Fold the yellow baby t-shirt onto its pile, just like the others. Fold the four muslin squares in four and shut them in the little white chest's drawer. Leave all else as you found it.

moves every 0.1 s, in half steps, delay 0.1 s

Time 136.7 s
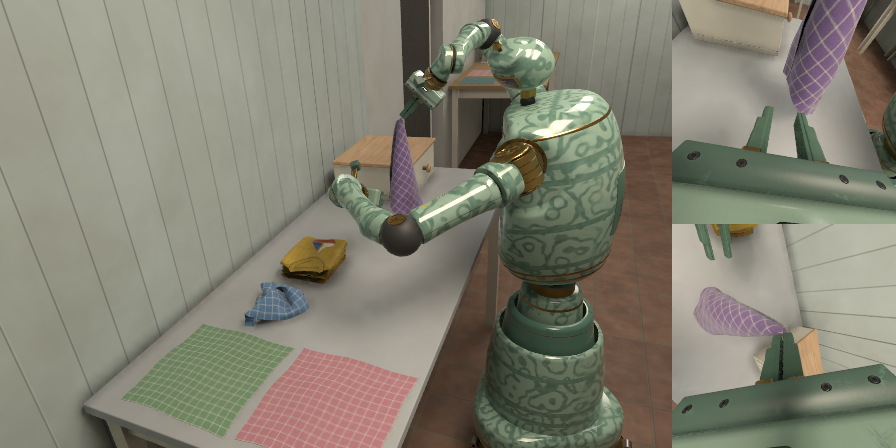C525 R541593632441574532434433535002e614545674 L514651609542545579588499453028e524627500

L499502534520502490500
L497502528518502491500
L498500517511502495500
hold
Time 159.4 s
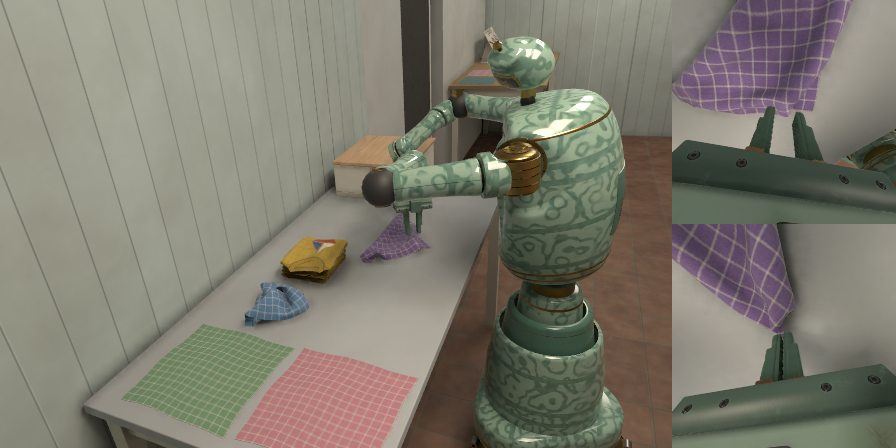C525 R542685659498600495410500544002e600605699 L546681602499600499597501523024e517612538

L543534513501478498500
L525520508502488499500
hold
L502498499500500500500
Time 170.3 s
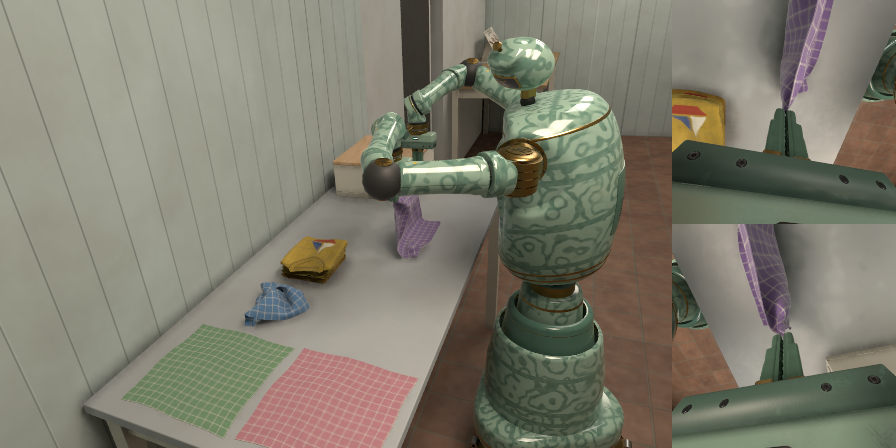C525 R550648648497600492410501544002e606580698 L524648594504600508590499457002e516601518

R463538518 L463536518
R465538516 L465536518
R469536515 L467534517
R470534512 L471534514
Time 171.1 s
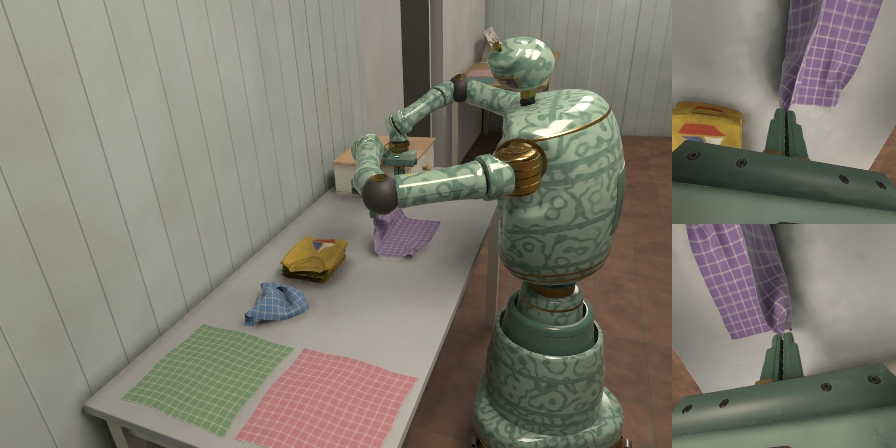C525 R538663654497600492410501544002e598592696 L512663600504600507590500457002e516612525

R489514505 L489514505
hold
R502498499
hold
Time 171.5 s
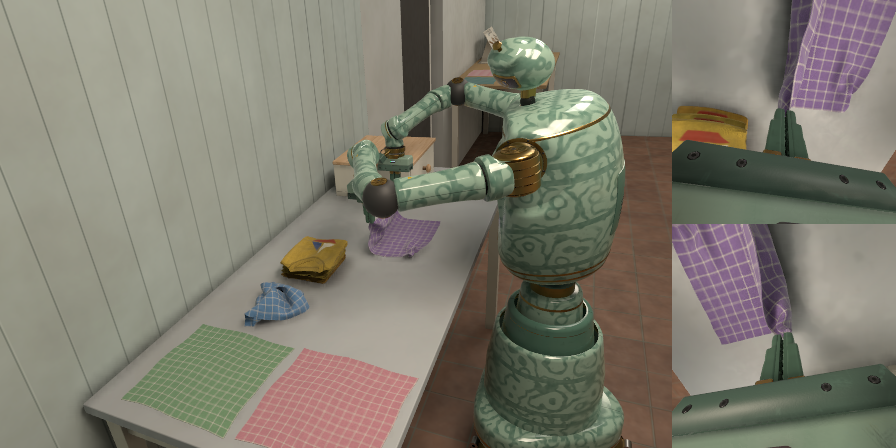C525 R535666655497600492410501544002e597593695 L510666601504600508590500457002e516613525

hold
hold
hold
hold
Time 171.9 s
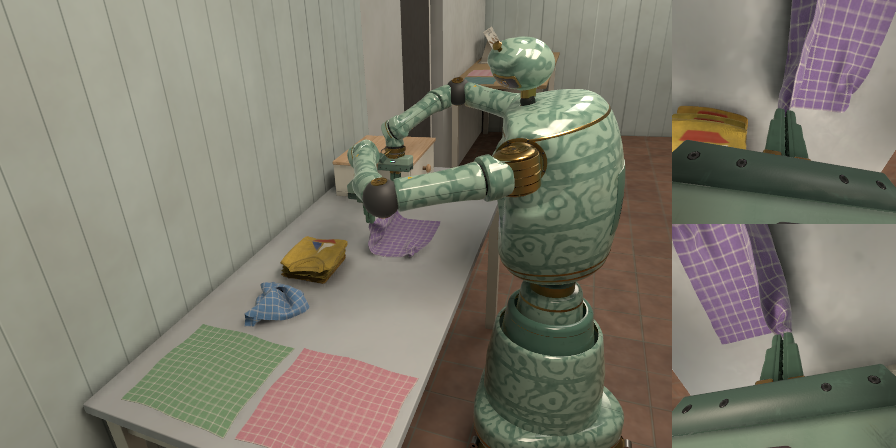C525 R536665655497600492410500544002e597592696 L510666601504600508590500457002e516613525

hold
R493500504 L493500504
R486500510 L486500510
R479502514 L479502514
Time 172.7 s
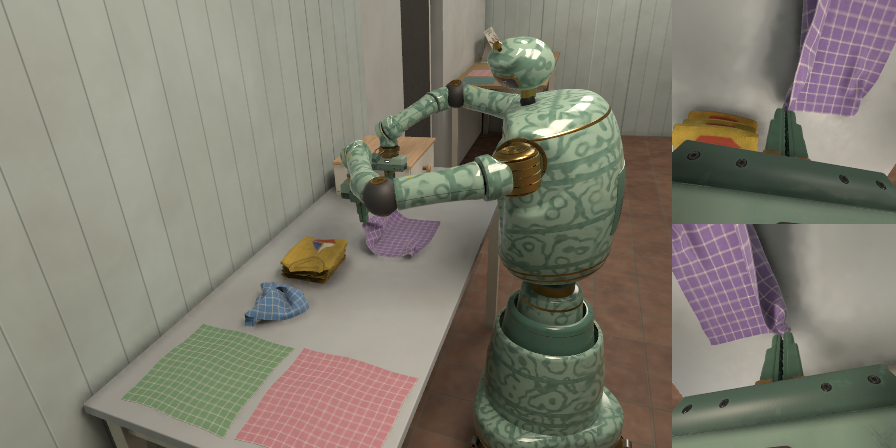C525 R529666659496600492410500544002e595595694 L503666606505600508590499457002e516614531

R476500517 L476500517
R477500515 L479502516
R483500513 L483500513
R491500506 L489500507
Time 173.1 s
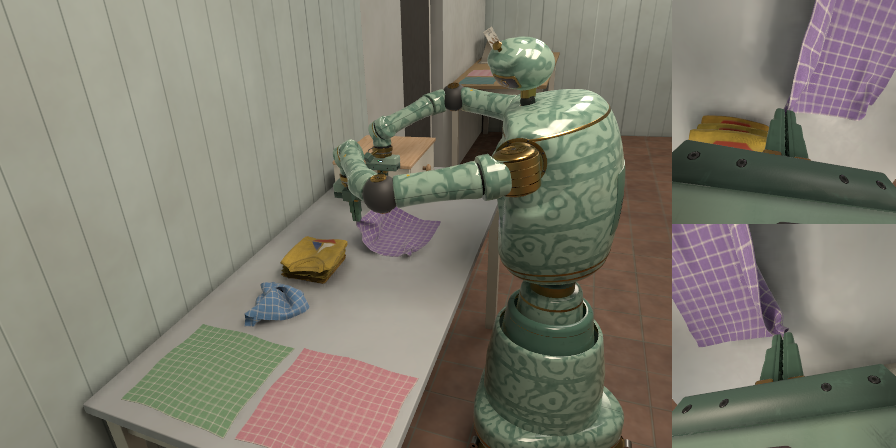C525 R524667663496600492410500544002e592597692 L499667609505600508590499457002e517615536

hold
hold
L502498499500502500500
hold
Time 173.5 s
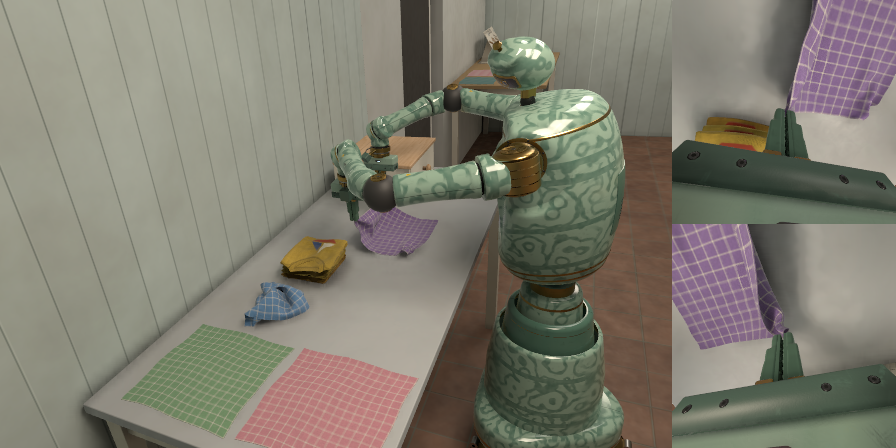C525 R524667663496600492410500544002e592597692 L498667610504600508590500457002e517615536

hold
hold
hold
R510494497501500504500 L511494495501500504500
R521488494502500508500 L520488490504500507500
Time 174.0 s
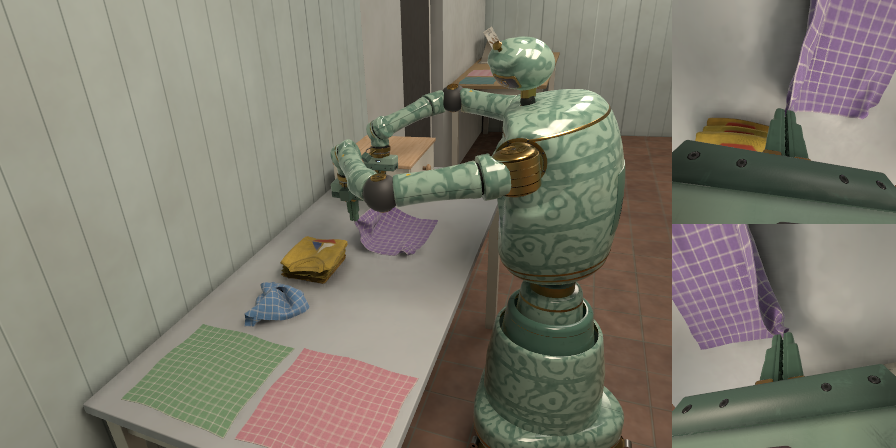C525 R524666663495600493410499544002e593597693 L498667610503600508590501456002e517615536

R531484492505500509500 L530484488505500511500
R533486491505500511500 L532486487505500511500
R535490491506500513500 L536490486505500511500
R538494488506500513500 L537492484506498513500
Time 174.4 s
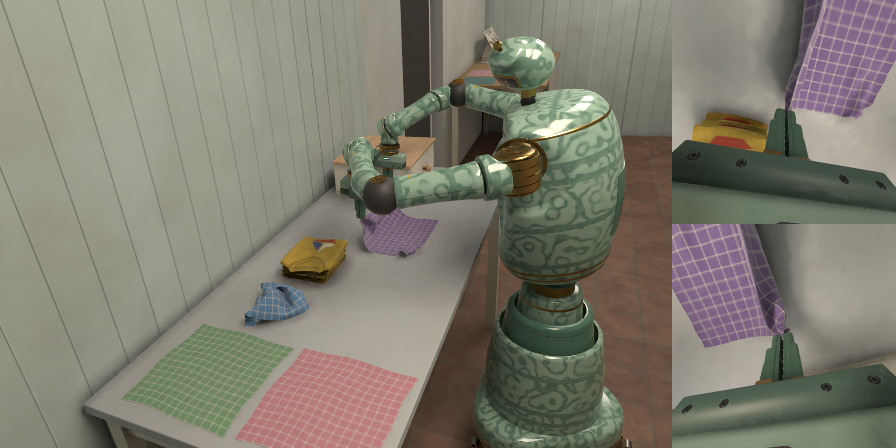C525 R531664661487599496411490544002e600593697 L504664607495599512589510456002e516614529

R541496485506500513500 L540496481506500513500
R545502484506500513500 L542502480506500513500
R545508484506500513500e525488514 L542508480506500513500
R545512484508500512500e522488513 L542512478506500513500
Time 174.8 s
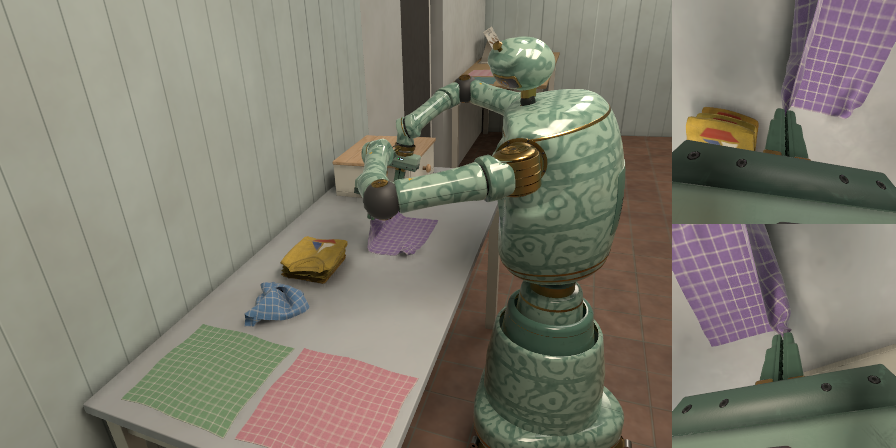C525 R540665657476597502412478543002e606591701 L514665602484597517588522458002e516614522

R545514482508500512500e518502512 L544516478508500512500
R544516480506500513500e515508510 L544518478508500514500
R542522480506500513500 L542524480506500513500
R541526483506500513500 L540526481506500513500
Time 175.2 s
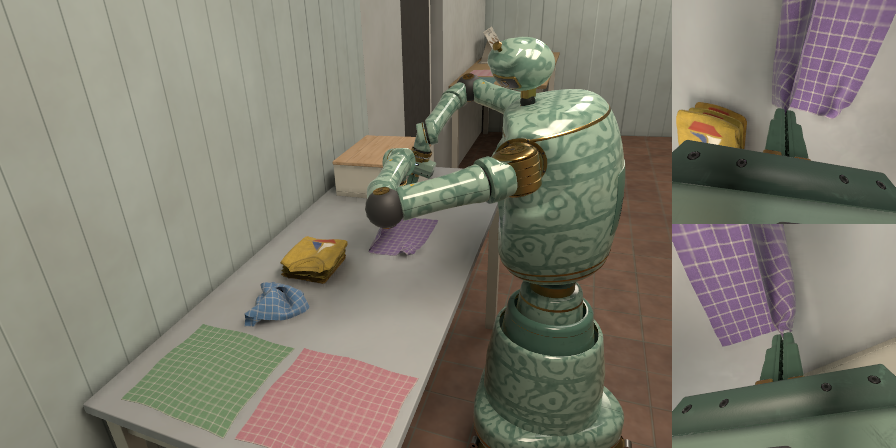C525 R549669653466594506415467541002e609592703 L523669598474594522585533459002e517617517

R539532483506500513500 L538530481505500511500
R537532484505500511500 L535530482505500511500
R533532485505500511500 L533532485505500511500
R531532485505500509500 L531532485505500511500
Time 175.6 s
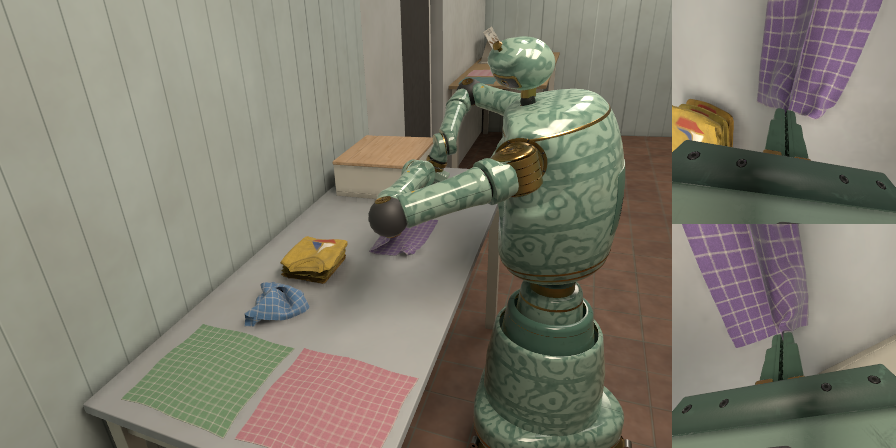C525 R557676650459590510418458540002e609597704 L530676594466591526582542461002e519623514

R529532486504500507500 L530532488505500509500
R527532486504500507500 L526532489504500507500
R524530487504500507500 L522530490504500505500
R520530490502500508500 L520528490504500505500
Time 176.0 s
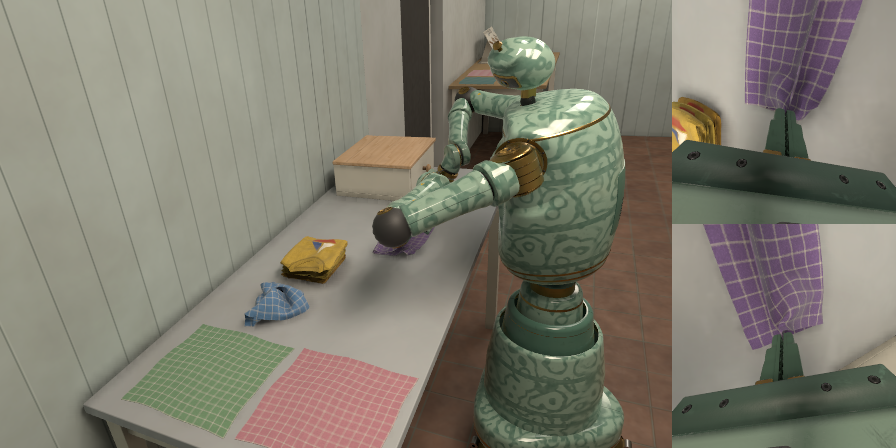C525 R562683647454588513421453539002e607605704 L535683592462588528580547462002e521629514

R517526493502500506500 L518526491502500506500
R515524494503500503500 L515524494502500506500
R509514495503500503500 L510514497
R503504497501500502500
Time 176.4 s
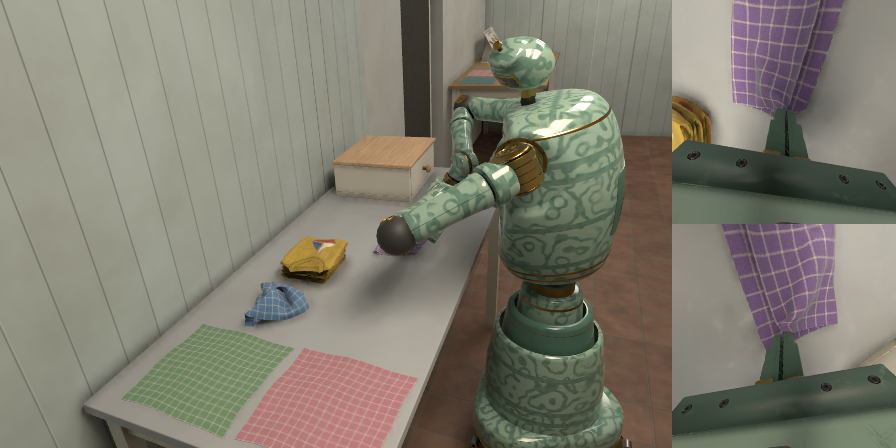C525 R564687646451586514422450538002e606610703 L537687591459586529578550462002e522634513

R502500499
hold
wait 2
R504500501 L503500495
R509500502 L506502490
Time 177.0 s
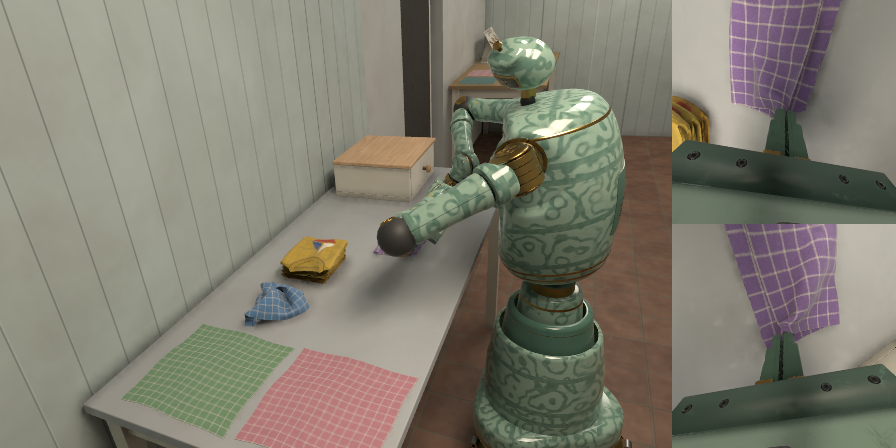C525 R564687646451586514422450538002e607610703 L537687591459587529578550462002e523634513

R513500501 L508502490
R513502501 L508500492502502501500
R513502501e498498499 L508500490
R513502501e498498499 L506502490
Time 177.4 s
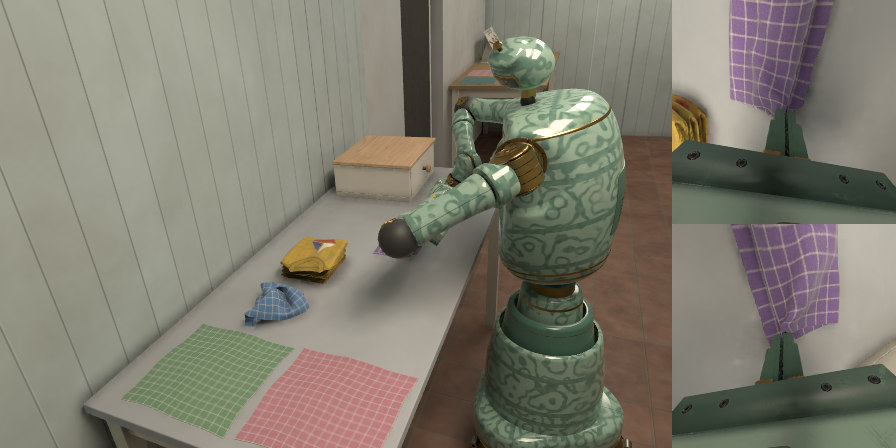C525 R567688646451586513422450538002e607611704 L539687589459586530578550462002e523634511

R508500500502500499500e498500499
L501498498
hold
hold
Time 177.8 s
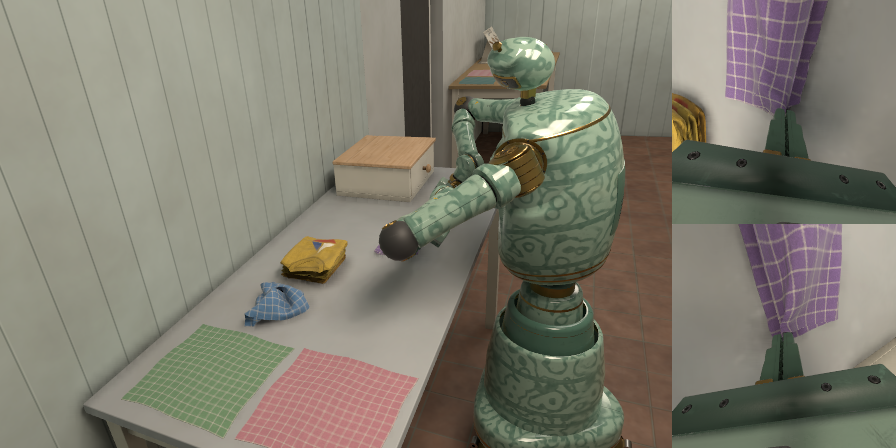C525 R568688646451586514422450538002e607611703 L539687588459586530578550462002e523635510

R500498500
L500500500
hold
hold
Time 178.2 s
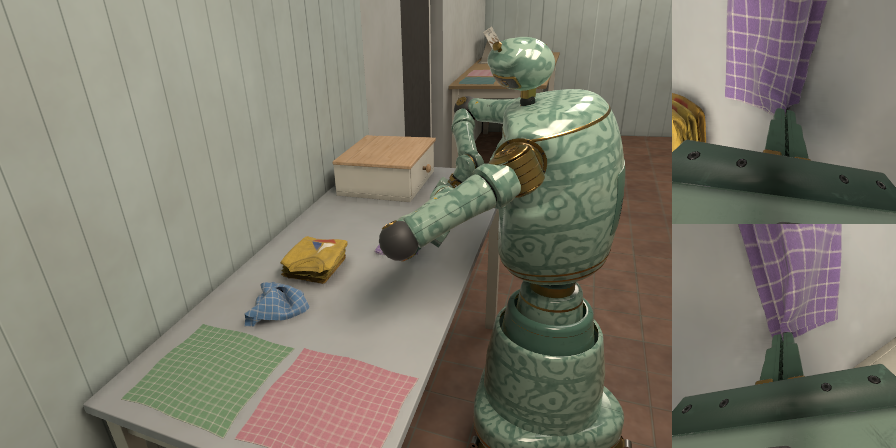C525 R568687646451586514422450538002e607611703 L539688588459586530578550462002e523635510

R500498500500500500512 L502498499498498501512
R501496498500500500518 L502498499498498499518
R501496498499500498500 L502496499
R503494497497500497500 L503496497497500497500
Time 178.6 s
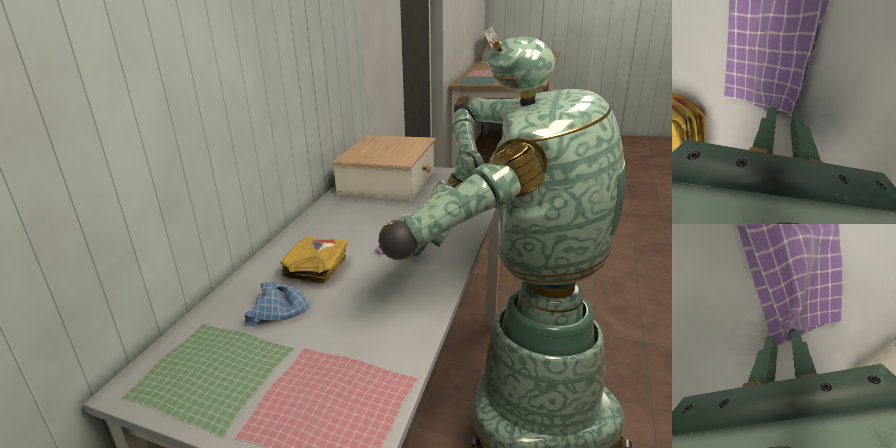C525 R568687646452587514422451538020e607610703 L540687588459587529578549462020e523634511

R507492496495500491500 L509494495495500489500
R511492495493500483500 L511492495491500484500
R513492494490500480500 L512492492491500482500
R513492494491502482503 L511492493491500482503
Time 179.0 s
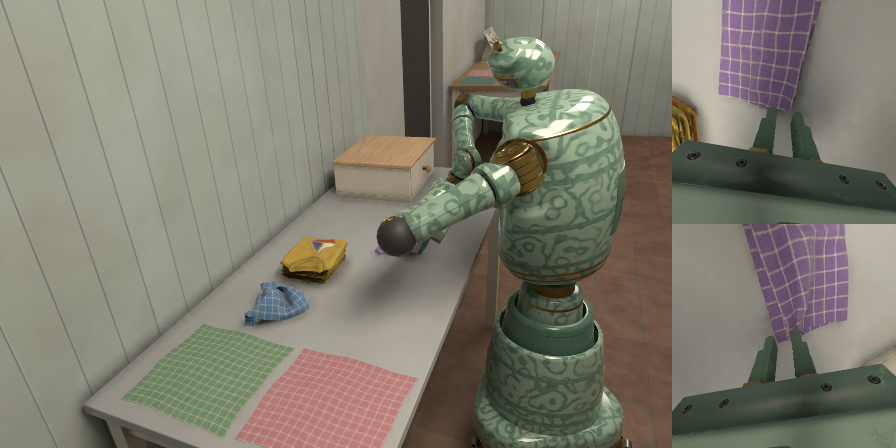C525 R570686645461592509417461540020e608606704 L541686587468592525583540460020e522631512

R510484497492506486500 L509484495491504484500
R506478498491510490500 L504476499492508488500
R506474498491514490500 L502472499493510489500
R506472498489518491500 L502470501493510489500
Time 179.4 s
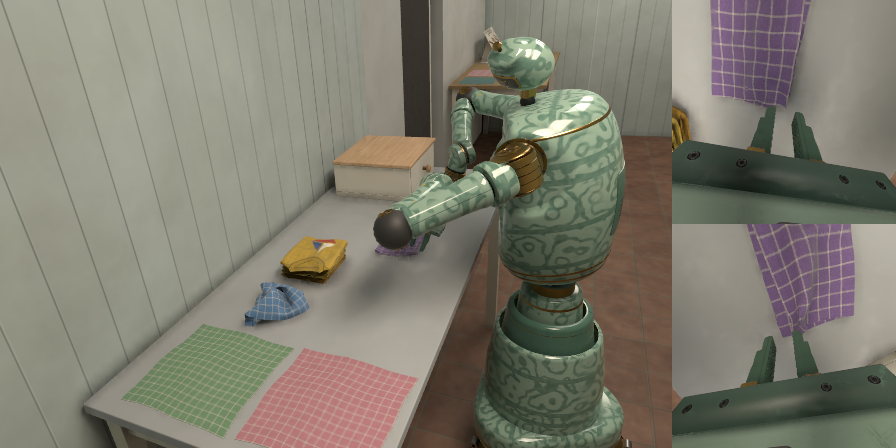C525 R571682645470595505417471548023e609601705 L543682586479596520584529454023e520626512

R504472499489518491500 L501470502493510489500
R506474498489518489500 L501472504492512488500
R506478498489520489500 L499476504492512486500
R503484497489522489500 L497480505492514486503
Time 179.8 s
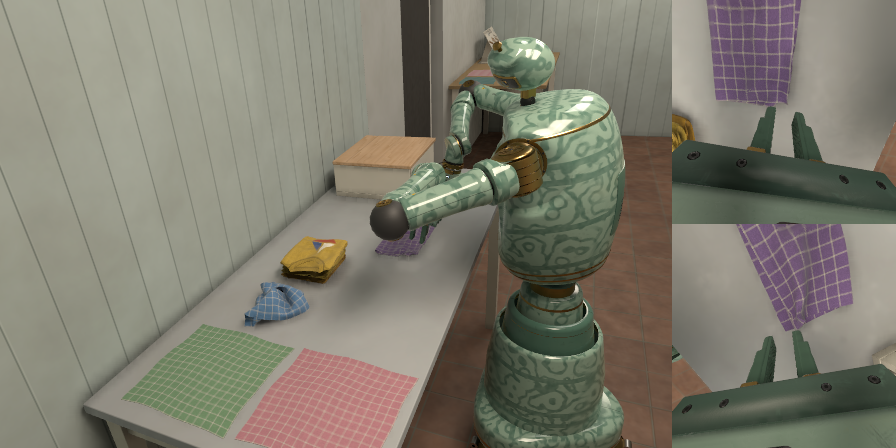C525 R572676644477597501423482561023e612597706 L542676587489598517583518447023e519621512

R504492499490522492500 L496486509494520491500
R502498499493524498500 L495492514493526498500
R501500502494526500500 L493494521494528500500
R501500502494526502503 L488494526494530500500
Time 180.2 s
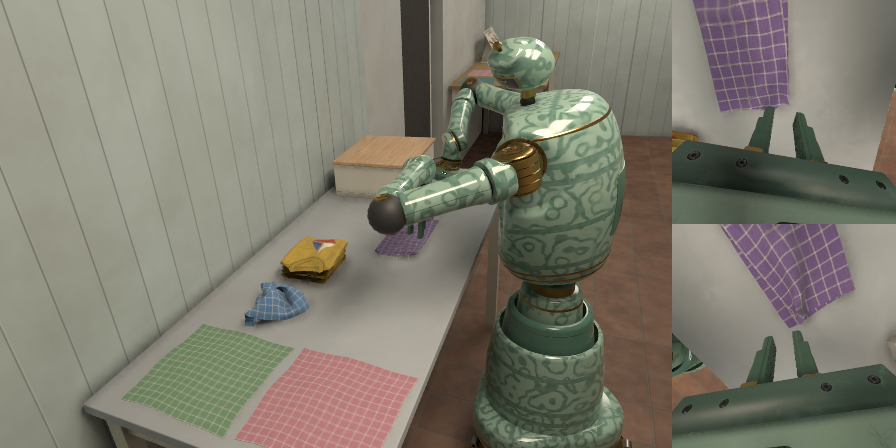C525 R572675644480598498437488577025e613596706 L541674591496599512571511430026e518619516

R501498502494528502500 L487494535494532502500
R501500502494528502500 L486496541494532502500
R501500502492528502500 L486496549494534502500
R501500502492528502500 L486496554494534500500
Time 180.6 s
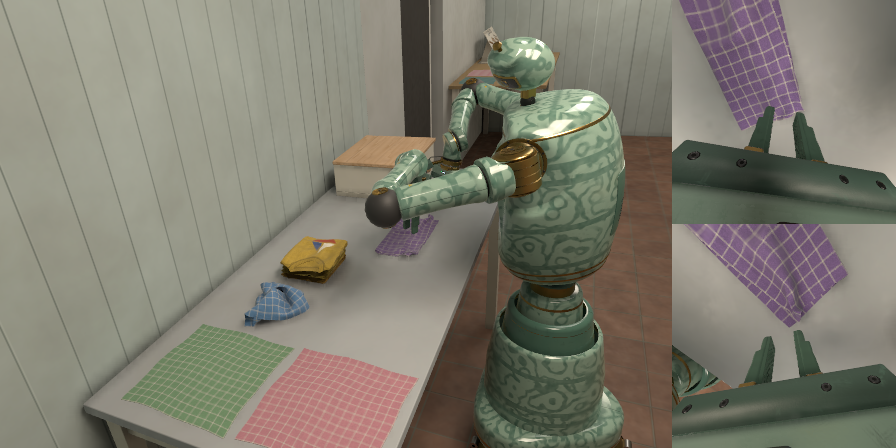C525 R572676645478598498454492588026e614597707 L538673600498600508551508415026e517619525

R501498502494530500500 L487496558494534500500
R501498502494530500500 L487496559494532502500
R499498502492528502500 L490496561494532502500
R501500502492528502503 L492496562494534502503
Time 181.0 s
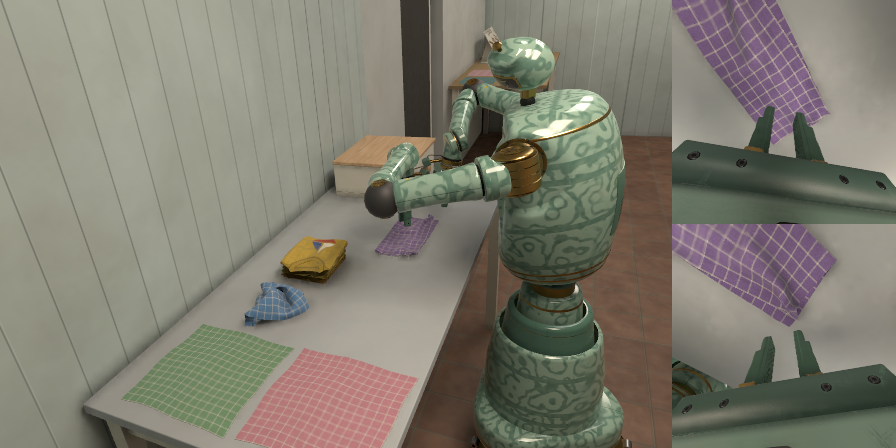C525 R572675645477597498472495596026e615597707 L536672611500600504532503405026e518618539

R501500502494528500500 L494498562494534502500
R499500502494528500500 L495498559496532501500
R498500501496530501500 L499500558498532501500e520514559
R498502501498530501500 L503502557498532501500
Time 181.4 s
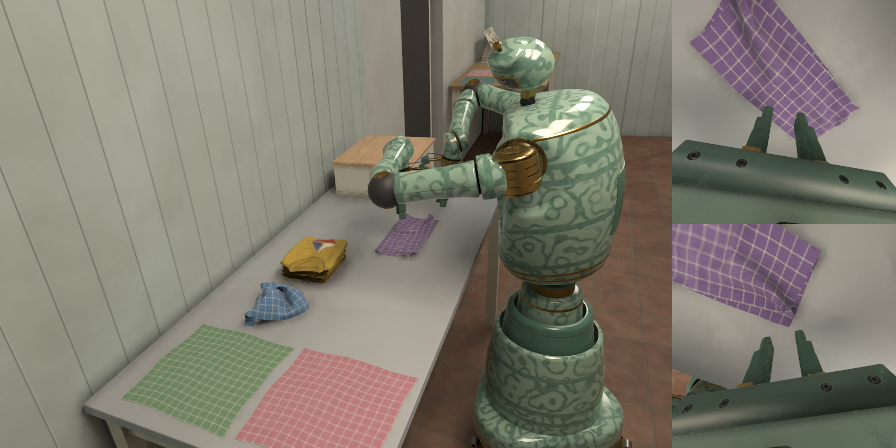C525 R572676646476597499493500600029e615598707 L535672624501600500508500400029e521619553

R496506501498530499500 L507508558501530502500
R492510502498530499500 L509514558501528502500
R490512501499528498500 L510518559501528502500
R489514499501526498500 L512522559502528501500
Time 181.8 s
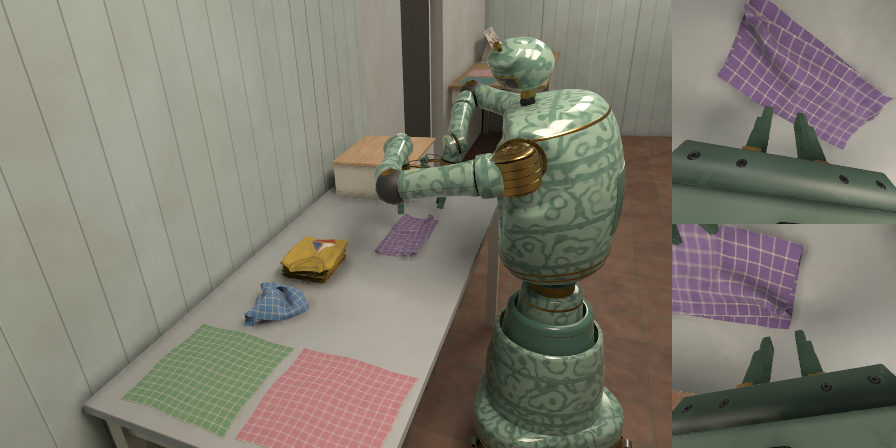C525 R570678646477597503514501599029e611598706 L537675636500600499486499401029e528623566

R489516499499526498500 L514524558502526501500
R487516499499526498500 L514526558502524501500
R487518499499524498500 L513526557502524501500
R489518499499522498500 L514524552502522501500
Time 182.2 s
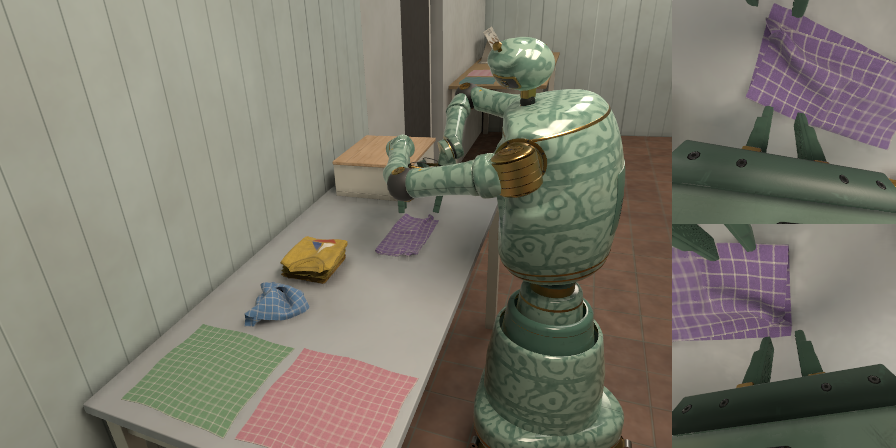C525 R567682646480598507534500594029e606600703 L540681650500600499466499406029e537626577

R489516499500520500500 L513524548502520501500
R491512498500516500500 L514520544502516501500
R496506499500510500500 L510512528500510500500
hold
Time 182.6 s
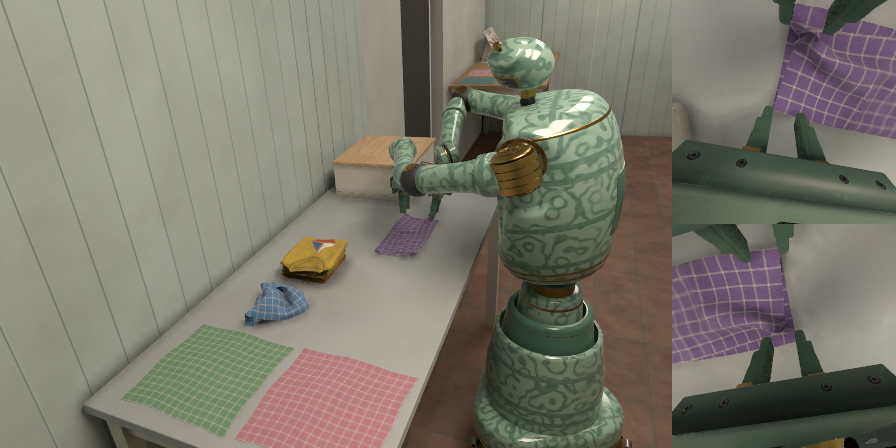C525 R566684646481598509544500590029e603601701 L543685657501600499457499410029e546627585

R500500500
hold
R500502500 L500502500
R499512504499500502500 L500514500499500502500
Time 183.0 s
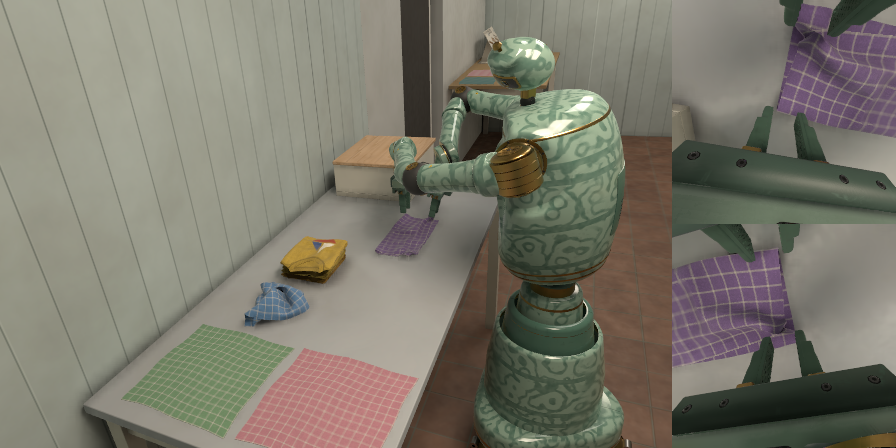C525 R565685646481598509544500590029e603601701 L542685657500600499457499410029e546627585

R498524507497498503500 L500526500497500505500
R496530509495498504500 L502532501497500505500
R496530509495498505500 L502530501497500503500
R497520505 L502518499
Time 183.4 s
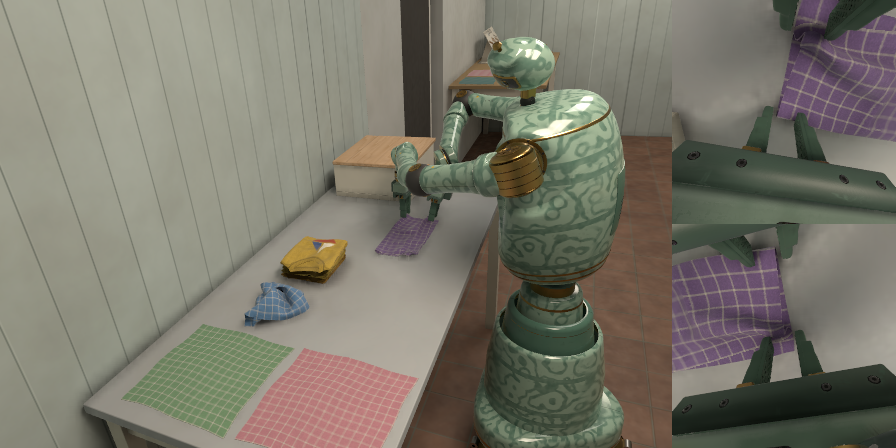C525 R565690648478597506543504590029e607607703 L543691657498600497457496410029e549629587

R499508502
R498504501498500501497 L500498500
R498504501498500501496
R499502498 L500502500
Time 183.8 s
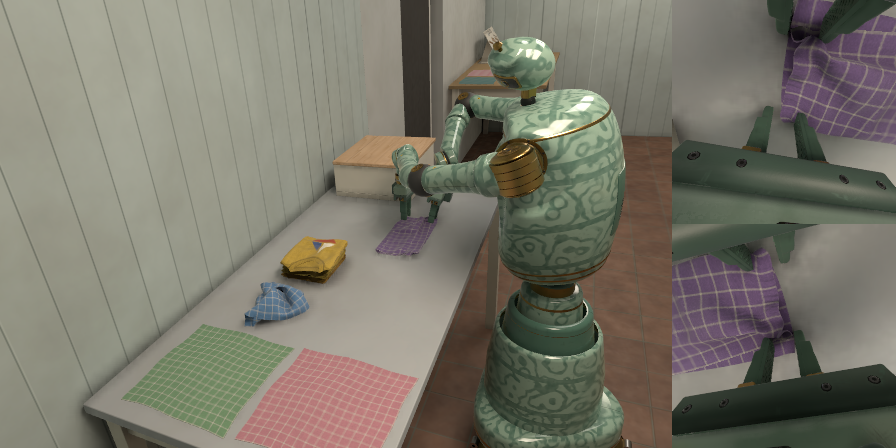C525 R565691649478597505543505590025e608608704 L543692657497600496457495410029e550629588

L500504500
L500504500
R497502497498500501497 L499504498500500500495
R496502495 L497504497
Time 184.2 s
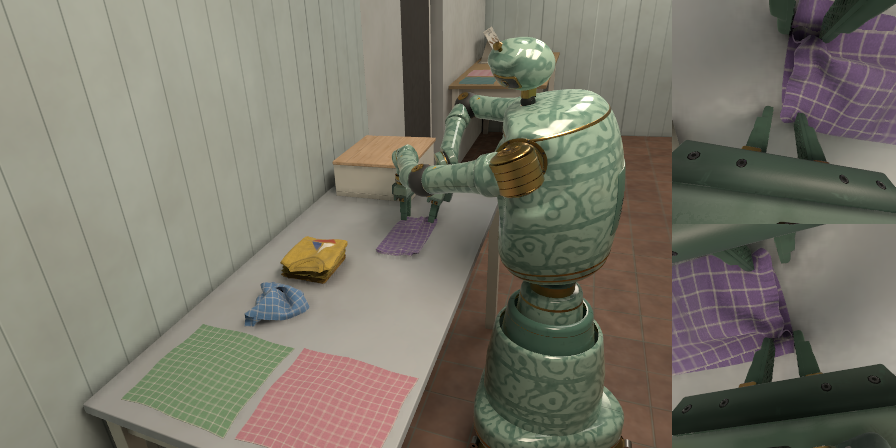C525 R565691648478597505543505590023e607608704 L543692657497600496457495410024e550630588

R495502491500500500495 L496504493500500500490
R495502491 L496504493
R496502493498500501495 L496504493500500500495
R498502494 L496504493
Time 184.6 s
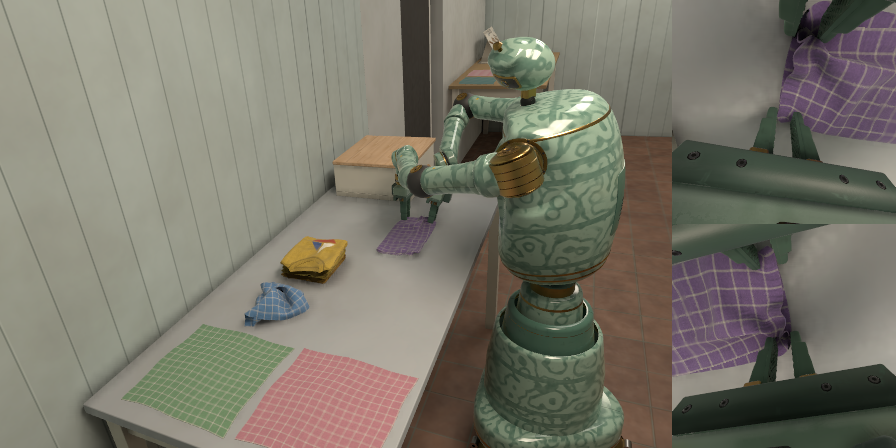C525 R564691647478597505542505590014e606608703 L542692656497600496457496410014e549630586

R498502494500500500496 L496504493500500500495
R498502494 L496504493
R498502494500500500497 L496504493500500500497
R498502494 L496504493
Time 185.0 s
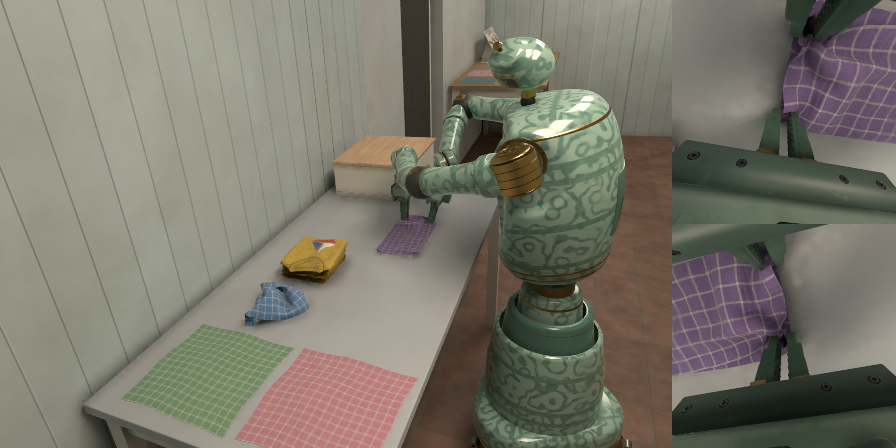C525 R563691646477597505542505590004e605608702 L542692655498600497456496410006e548630585

R499504496500500500495 L496504493
hold
R501502498 L497504497498500501495
hold
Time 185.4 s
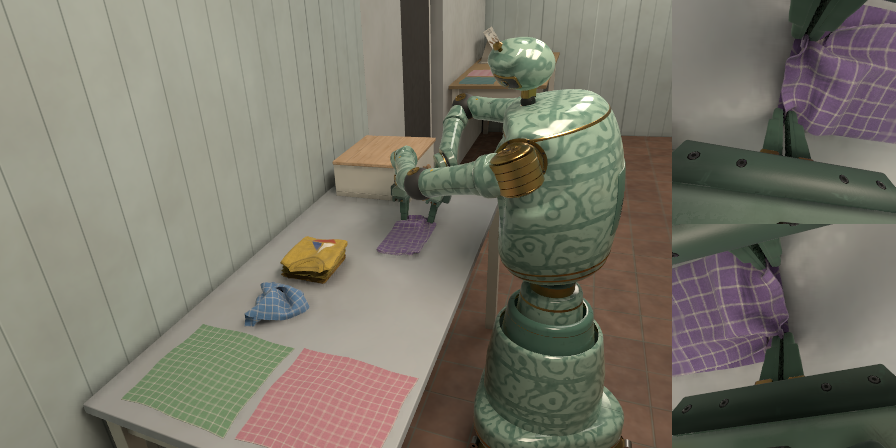C525 R563691646477597505542505590002e605608702 L541692655498600496456496410002e547630585

R501504498
hold
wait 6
R501490498 L499492496
R501478496 L496480495
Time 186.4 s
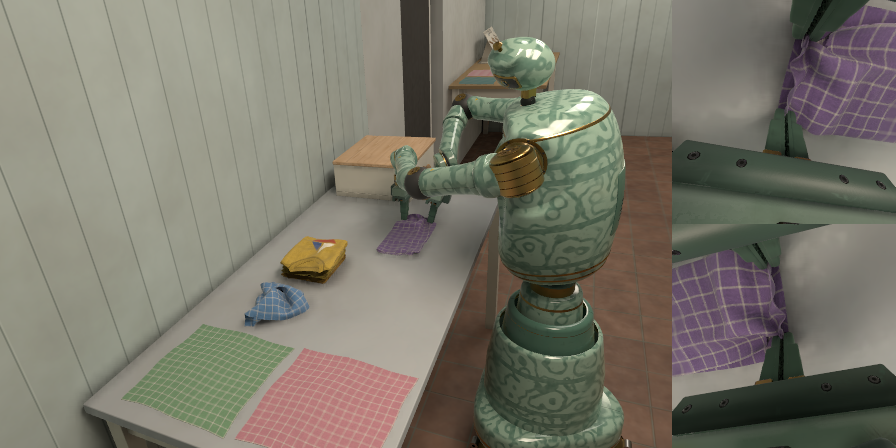C525 R563690645477597505542505590002e604608702 L541691654497600496456495410002e547630585

R498468492 L495468491
R497464488 L496462486
R493460481502500499500 L493462481502500499500
R489460476503500497500 L489462476
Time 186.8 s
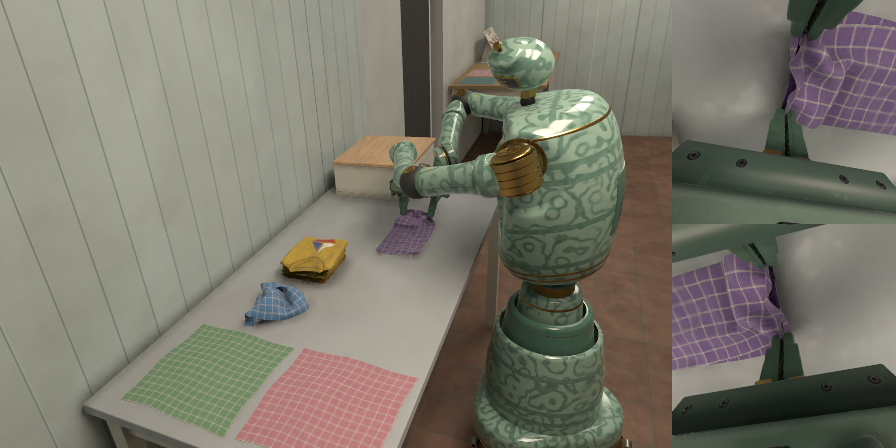C525 R562682642478597506542504590002e603602701 L540683651497600497456496410002e542628581

R485460469505500496500 L487460466504500499500
R483460461507500496500 L485460461505500496500
R481464453507500496500 L479462452507500496500
R477468446507500496500 L475466447507500496500
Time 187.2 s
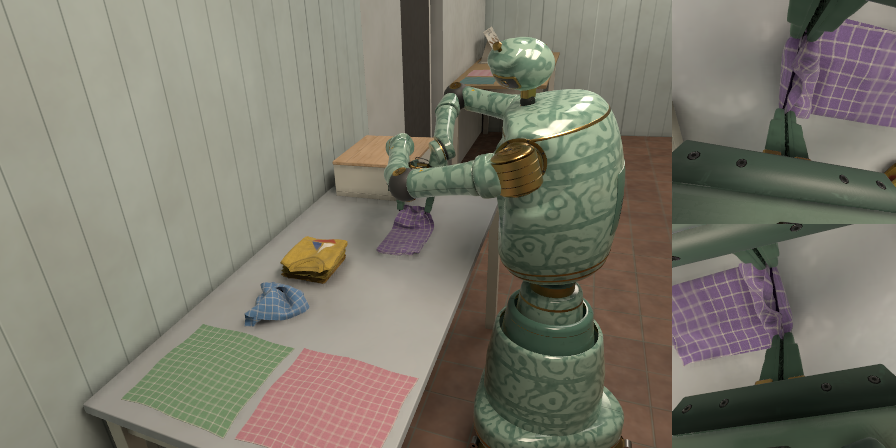C525 R558675635480598510542500591002e593594693 L536676644499600501456500410002e533626572

R474472441508500498500 L473472439507500494500
R472476435508500498500 L472478435507500494500
R471484431507500496500 L471486431507500496500
R471492431507500496500 L471492431507500496500
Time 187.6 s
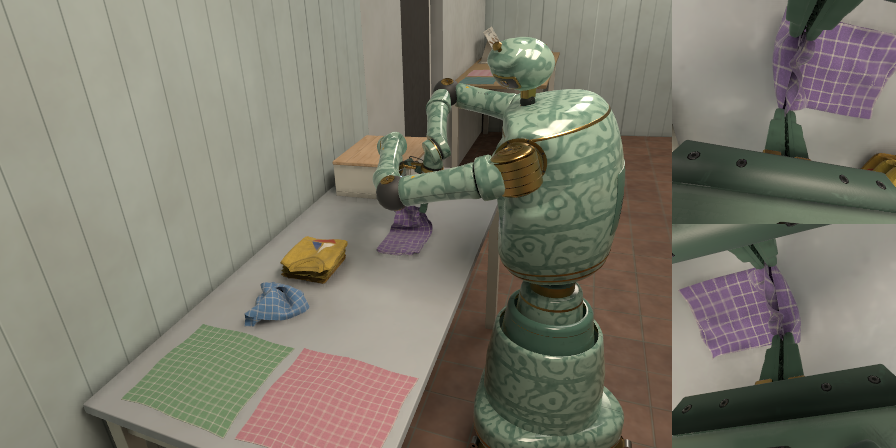C525 R552670622483597515543494590002e582589677 L530671631502600507456507410002e524626556

R469500432507500496500 L469500432507500496500
R470506434508500498500 L470508434507500496500
R475514438508500498500 L473514439507500496500
R477522444508500498500 L474520443507500496500
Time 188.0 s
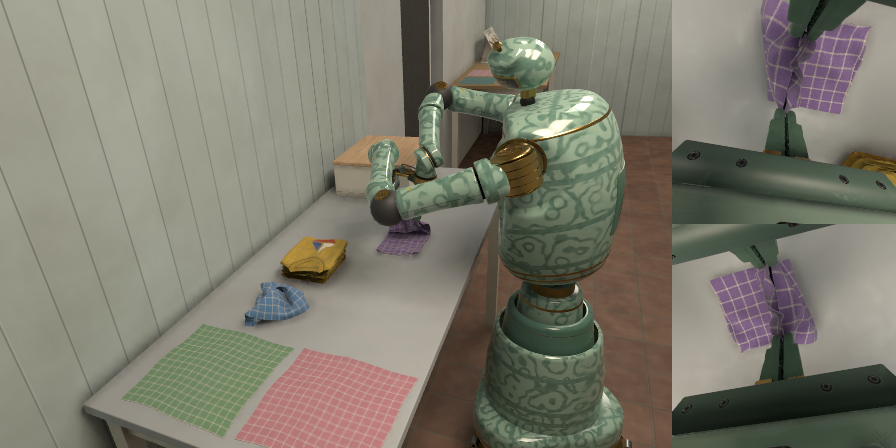C525 R546672608486597521543487590002e574589660 L524672617505599512457513411002e520629539

R481528451507500496500 L479526452507500496500
R482530457505500496500 L480530458505500496500
R486532464506500498500 L485532467505500496500
R488534472506500498500 L487534475506500498500
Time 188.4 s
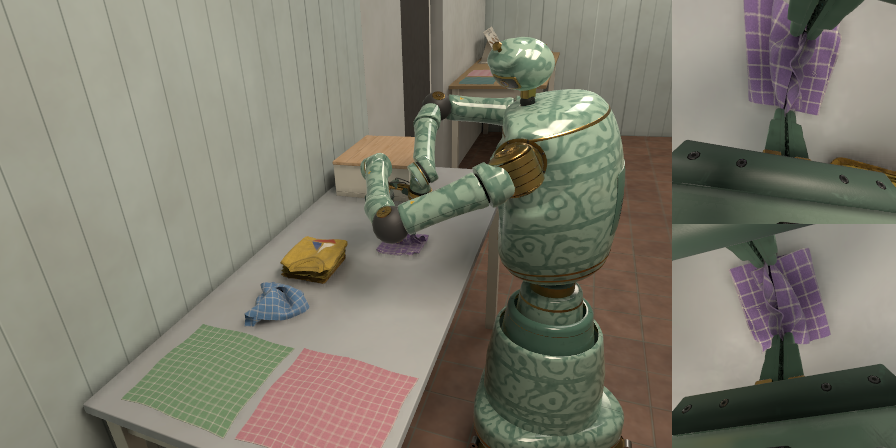C525 R541679598488596526542481589002e570594647 L519680608508598517457519412002e521635528

R492534479506500498500e493538467 L491534482506500498500
R496534486506500498500e494546479 L494532487506500498500
R498532492506500498500e496548486 L496530493506500498500
R499528496e497540490 L499528496506500498500
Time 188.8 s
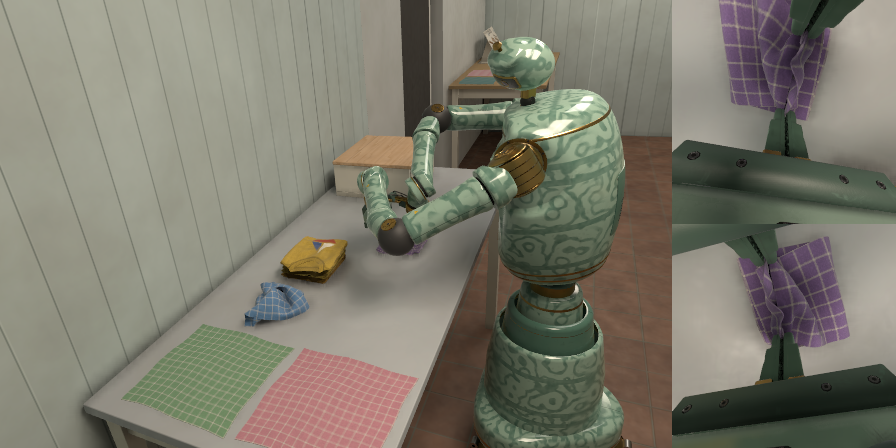C525 R540685596490595530542477588002e569603641 L518686605509597520457522412002e524640523

R501516498502500499500 L499516498
hold
hold
hold
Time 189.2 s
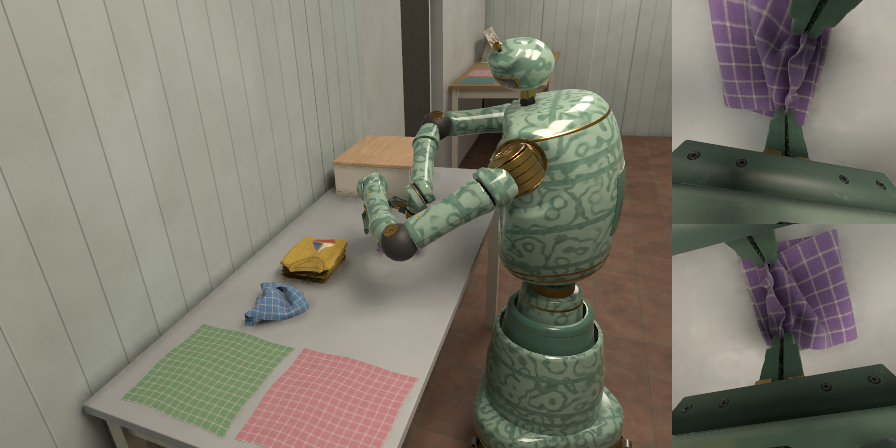C525 R540687596490595531542476588002e568606640 L518688605509597522458524413002e525642522

R504500493499502498500 L493500504499500498500
R507500486e500512492 L489498505
R505500488e501518496 L493496504501500498500
R503498495500500500512e501516502 L498496501502500499512
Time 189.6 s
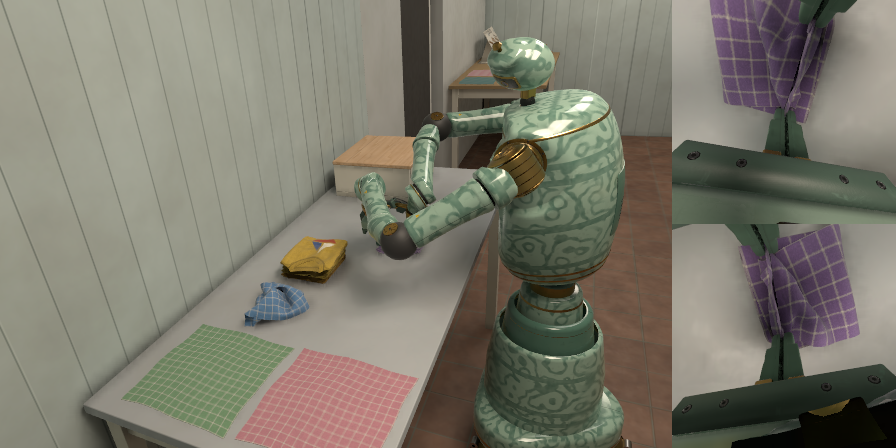C525 R540687594491595531543476587002e568607640 L516688605511597522458525413004e525641523

R503496497e501508502 L500496500500500500500
R501496498500500500517 L499498498500500500508
R499498496498500501500 L499498496498500501500
R498500494497500503500 L498500492496500501500
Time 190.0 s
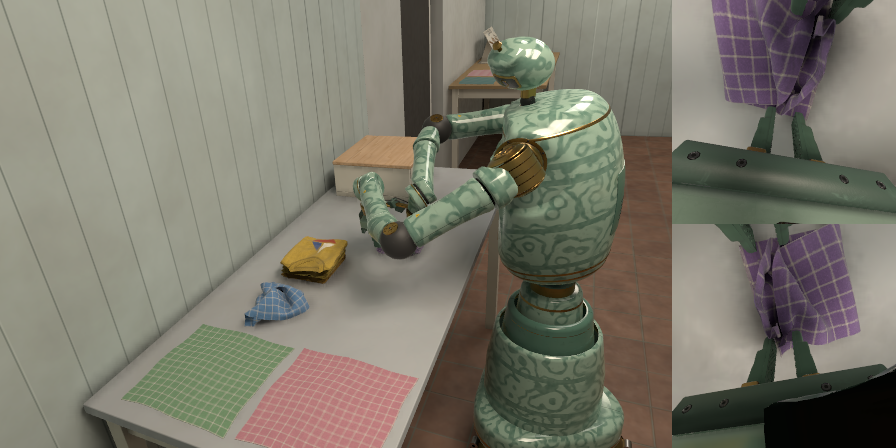C525 R540687593491595530543476587021e569608640 L516688605511597521458524412022e525641523

R495500489491500505500 L494500487491500505500
R493500481485500506500 L492502479486500508500
R489500476482500509500 L489500474480500510500
R487498475478500510500 L488498470478500510500
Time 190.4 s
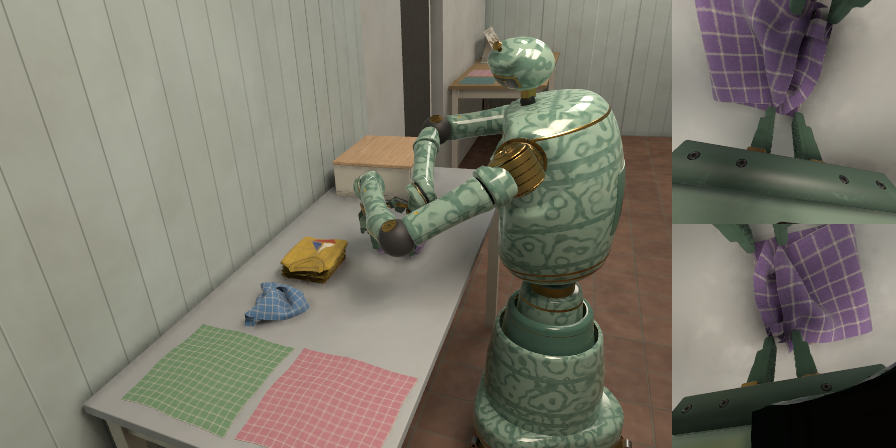C525 R539687590486597522544486589021e569610642 L514688601506599512457514411022e523638524

R489496476476500511500 L485498469476500511500
R492492479476500511503 L488492470476500511500
R494476487482500509500 L489474476482500509500
R496460493488500508500 L492460479487500506500
